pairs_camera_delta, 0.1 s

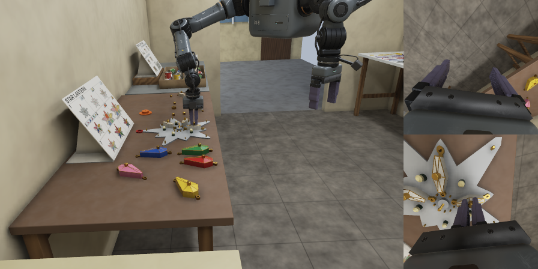R -37 -63 1426, 3 92 39, 100 -2 -3, 12. L 409 -109 989, 3 92 39, -81 25 -53, 94. Base. Camera 545, -4 -92 -39

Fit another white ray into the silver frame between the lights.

R: position x=+0 y=+1 z=+0 rotation rx=+0.0 ry=+0.0 rz=+0.0 grip=+17 | L: position x=+0 y=+0 z=+0 | base forward=+0 left=+0 turn_left=+0.0
